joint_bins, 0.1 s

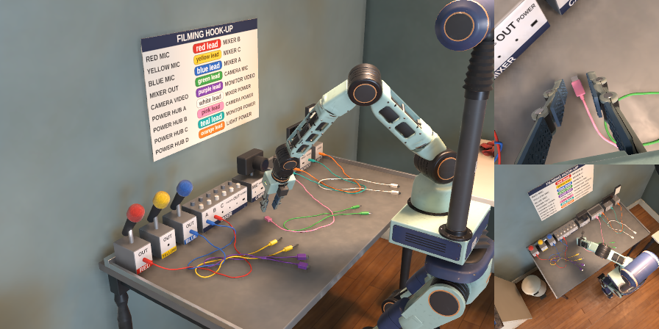R joints -52 40 -30 111 -24 19 83, 559 139 66, 44 -26 -86, -50 -86 1, 34. Torso joints 332. Base. Camera -370 1453 899, 57 -73 -39, -79 -61 -3

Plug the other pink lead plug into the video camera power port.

130 127 129 129 127 126 126 63 128 128 128 128
